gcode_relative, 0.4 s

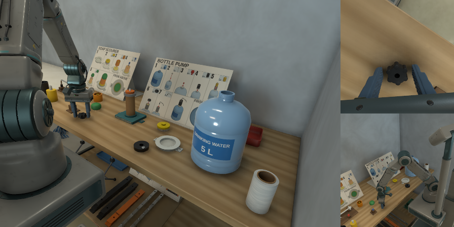R 391 319 18, 0 0 -100, -58 81 0, 50. Base. Camera -71 -474 429, 76 49 -42, 56 -83 5

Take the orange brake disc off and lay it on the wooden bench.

G91 G1 X-0.1 Y0.3 Z41.6 A0.0 B-0.9 C-0.8 S65.5
